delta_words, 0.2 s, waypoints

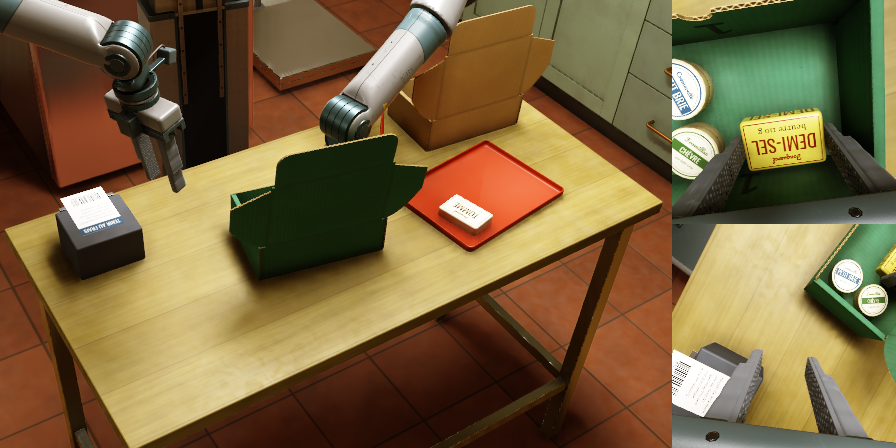R -234 980 1223, 16 98 7, 79 -9 -60, 50. L 68 1123 1247, 0 100 0, 92 0 40, 89. Base. Camera 1148, 4 66 75, 100 -6 0

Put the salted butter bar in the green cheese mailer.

R right 0 tipaway 0 L up 6 near 1 tipaway 0 open 15 B500500500
